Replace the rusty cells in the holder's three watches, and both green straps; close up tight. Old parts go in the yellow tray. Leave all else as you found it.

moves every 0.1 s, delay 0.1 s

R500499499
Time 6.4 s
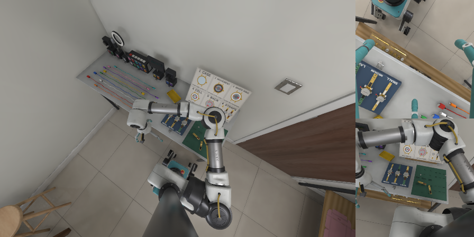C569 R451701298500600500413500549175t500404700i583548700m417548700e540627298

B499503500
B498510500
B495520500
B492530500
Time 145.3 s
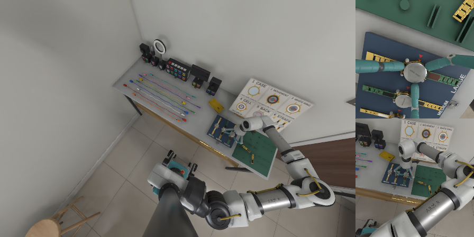C568 R606734305500600500417500444043t500473668i524514667m476514668e632635223

R498499499500578500500e499495501
R499499500500574500500t500503500i498499501m502498500
R499498500500553500500t500505500i496498501m504497500
Rt500505500i496497500m504497500
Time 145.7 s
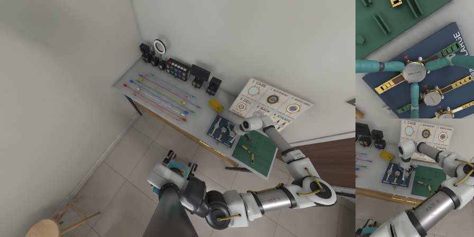C568 R607734305500600500403500522038t500475668i522513668m478513668e632634224

R499499499500510500500t500501499i498499499m502499499
Rt500504497i496497497m504498497
Rt500505497i494497497m506497497
hold
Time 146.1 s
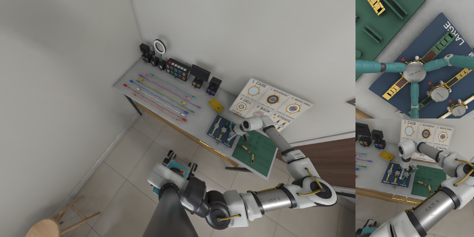C568 R607734305500600500405500531033t500479666i521512667m479512667e632634224

Rt500503500
hold
Ri495497498
hold
R499500500500487500500
R499499500500463500500
R499499500500441500500e501503498
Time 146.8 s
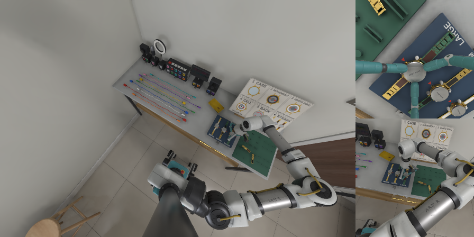C568 R607734305500600500403500524033t500479666i521512667m479512667e632634224

R499500499500428500500
R499500499500424500500
R499500499500423500500
R499500500500423500500e501506499
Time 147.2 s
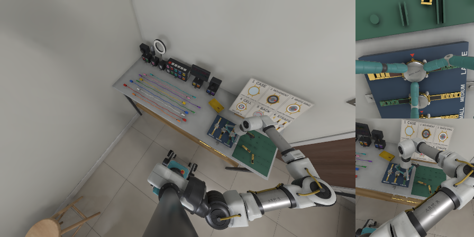C568 R607734305500600500415500447033t500479666i521512667m479512667e632635223

R499500499500423500500
R499500499500423500500
R499500499500423500500e501505498
R499500500499422500500
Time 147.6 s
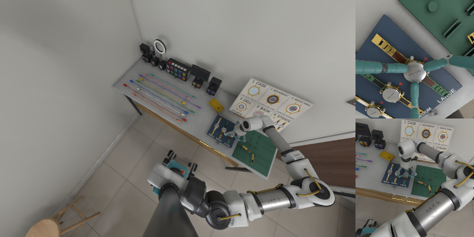C568 R607734305500600500498500400033t500479666i521512667m479512667e632637223

R499500500499422500500t500503498i494497497m507497497
R499500500500423500500e500504501
R499500499500423500500t500505498i492495496m508495496
R499499499500423500500
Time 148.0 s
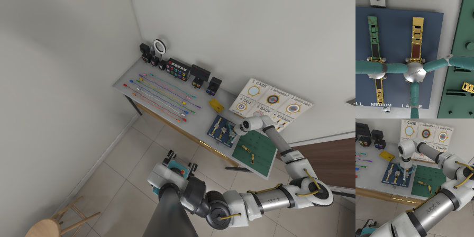C568 R607734305500600500577500436033t500479666i521512667m479512667e633638223

R498499499500423500500t500506498i491495496m510495496e501504498
R499500499500423500500t500507497i490495495
R499500499500423500500t500508497i489494495m511494495
R499500499500423500500m512493495e501504498
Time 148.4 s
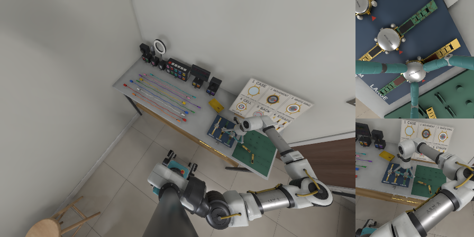C568 R607734305500600500600500508033t500479666i521512667m479512667e633639222

R499500499500423500500t500509496i487493494m513493494
R499500499500436500500t500504498i493496497m507496497
R499500499500459500500t500499500i499500500m500499500
Ri501500500m499500500
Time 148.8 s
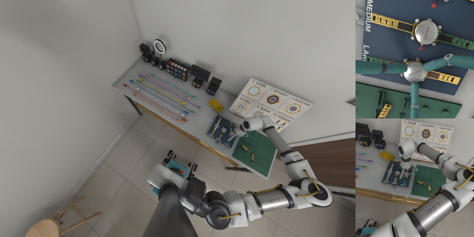C568 R607734304500600500558500581033t500479665i521512667m479512667e633639222

Rt500498500i502501500m498501500
Rt500497500i503501500m498502500
R498499500t500497500i503501500m497502500
Rt500497500i502501500m499501500
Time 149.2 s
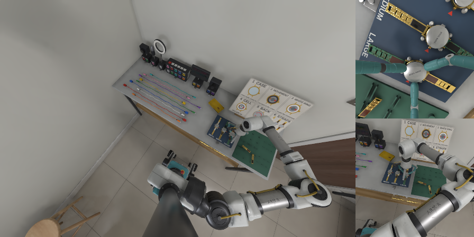C568 R606734304500600500554501584039t500476665i524513667m477513667e633640222

hold
R499498500500513499500t500498501
R499498500500537499500t500498502m500500501e500497499
R499499500500559500500
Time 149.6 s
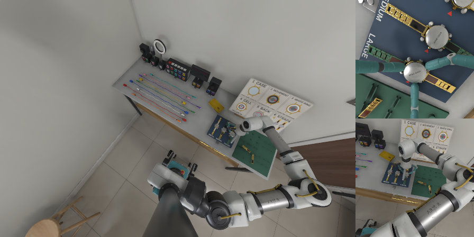C568 R606734304500600500560500580042t500474666i525514667m476514667e633639222

R499499500500572500500e500497499
R499499499500576500500
R499499499500577500500
R498498500500577500500e500498499
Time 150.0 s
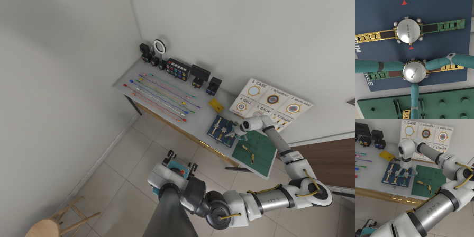C568 R607734304500600500599500512043t500472667i525514667m476514668e632638222

R498499500500577500500
R499499500500577499500
R499499500500577499500e500497499
R499499499500577499500
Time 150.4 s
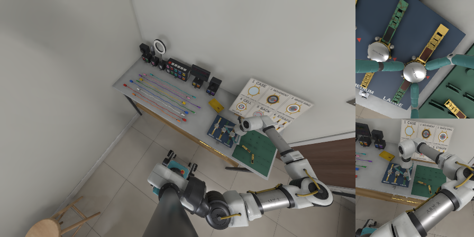C568 R607734305500600500564500423043t500472667i525514667m476514668e632638223

R498498500500577500500e499494501
R498499500500577500500
R499499500500577500500
R499499499500577500500
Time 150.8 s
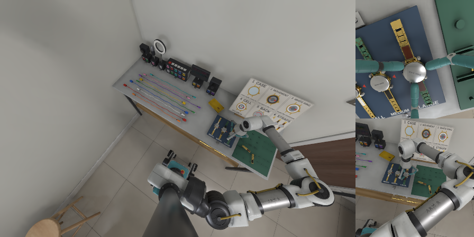C568 R606734305500600500492500400043t500472667i525514667m476514668e632636223

R499498499500577500500e500498499
R499498499500577499500
R498498500500577499500
R498499500500577500500e499497502
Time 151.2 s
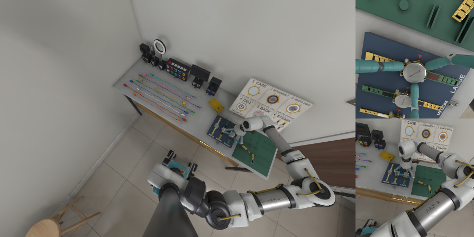C568 R606734304500600500412500453043t500472667i525514667m476514668e632635223

R499499500500577500500
R499498500500564500500t500505500i496498500m505497499
R499499499500541500500
Rt500505500i496498500m504498500
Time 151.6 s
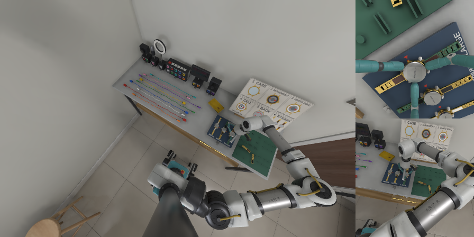C568 R606734305500600500402500522038t500475667i523513667m479512667e632634224

Rt500502499i497499499m503498499
Rt500504498i495498498m505497498
hold
hold
Rt500501499
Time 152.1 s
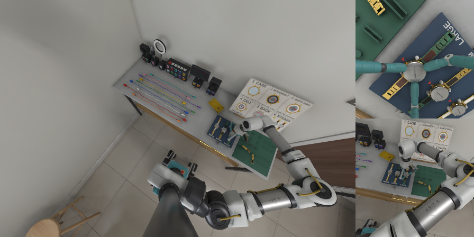C568 R607734305500600500405500531033t500479666i521512667m479512667e632634223

hold
Rt500502500
Rt500502500
hold
R499500500500496500500
R499499500500477500500
R499499499500454500500e501503498
R499499499500436500500
